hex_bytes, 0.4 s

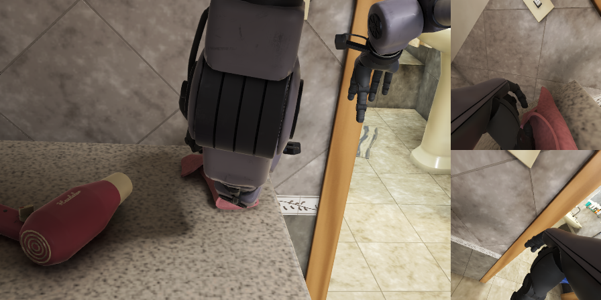R 299 400 1050, 0 100 0, 14 0 99, 96, tips 15 -12 123, 26 105 124, 5 106 125, -16 106 122, -40 102 103. L 14 468 906, -20 88 43, 36 47 -80, 17, tips 15 -24 108, 23 -68 109, 5 -43 75, -11 -40 66, -27 -37 59. Camera 506, 4 44 90, 100 -8 0

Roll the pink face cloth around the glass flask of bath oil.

7FF8008008008008000008008008008008008008008008008008008008008008008027EF801800800800DC88097D37FE7FC823801800800800800800800800800800
